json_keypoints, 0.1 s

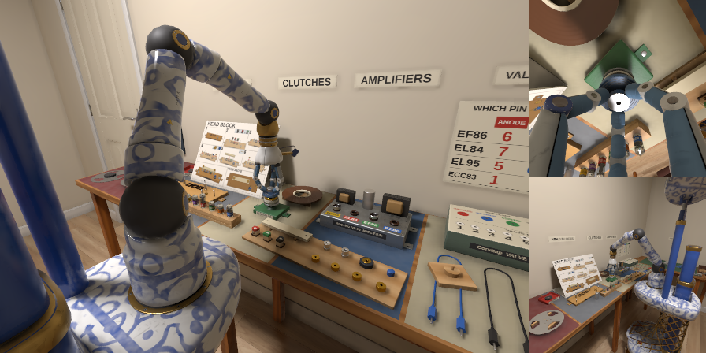R 506 62 873, 0 0 -100, -97 -26 0, 26, tips 0 -20 146, 22 6 146, -16 10 146. Base. Camera -156 -399 1220, 76 55 -35, 57 -82 -4
{"arm": {"points": [506.4, 62.2, 993.5, 528.4, 68.1, 873.5, 484.4, 56.3, 873.5], "thumb": [0.0, -20.4, 145.6], "index": [22.0, 6.2, 146.2], "middle": [-16.3, 10.1, 146.1]}, "base": [0.0, 0.0, 0.000]}

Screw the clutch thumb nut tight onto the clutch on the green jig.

{"arm": {"points": [506.5, 62.3, 1005.2, 529.6, 68.4, 885.2, 483.4, 56.3, 885.2], "thumb": [0.0, -22.4, 145.6], "index": [21.4, 7.8, 146.0], "middle": [-18.3, 11.1, 146.1]}, "base": [0.0, -0.2, 0.000]}
